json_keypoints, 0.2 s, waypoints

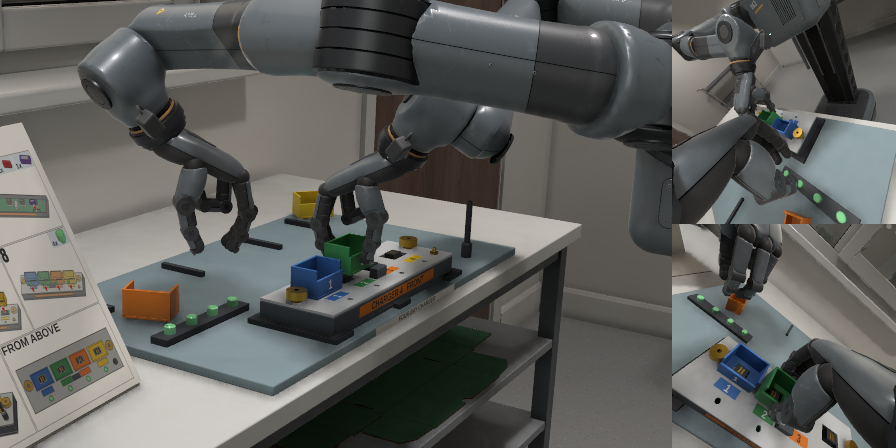R 480 91 83, -1 0 -100, 100 -4 -1, 33, tips 17 21 123, 26 70 125, 6 70 124, -14 43 56. L 568 261 121, -1 0 -100, 55 84 0, 25, tips 17 -26 123, 25 -67 125, 6 -69 124, -13 -40 67. Base. Camera -139 1297 476, 45 -85 -26, -88 -48 4
{"right": {"points": [481.3, 90.8, 203.3, 454.1, 92.2, 83.5, 506.8, 90.3, 83.1], "thumb": [16.8, 21.2, 123.3], "index": [25.7, 70.4, 124.6], "middle": [5.6, 70.5, 124.4], "ring": [-13.6, 43.1, 56.3]}, "left": {"points": [569.0, 261.0, 241.0, 580.7, 280.2, 121.0, 555.8, 242.3, 121.1], "thumb": [16.9, -26.2, 123.2], "index": [25.4, -67.4, 124.6], "middle": [5.6, -68.7, 124.1], "ring": [-13.1, -40.2, 67.1]}, "base": [0.0, 0.0, 0.000]}

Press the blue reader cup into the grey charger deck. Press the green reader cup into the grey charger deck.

{"right": {"points": [480.9, 90.3, 203.1, 460.6, 91.4, 83.2, 499.5, 90.2, 82.9], "thumb": [20.7, 53.4, 112.8], "index": [24.7, 52.6, 119.7], "middle": [5.6, 54.7, 118.4], "ring": [-13.5, 43.1, 56.2]}, "left": {"points": [586.0, 284.5, 241.5, 593.6, 306.0, 121.5, 577.8, 263.5, 121.4], "thumb": [17.0, -26.7, 123.5], "index": [25.3, -66.9, 124.9], "middle": [5.6, -68.3, 124.4], "ring": [-13.4, -40.8, 65.9]}}
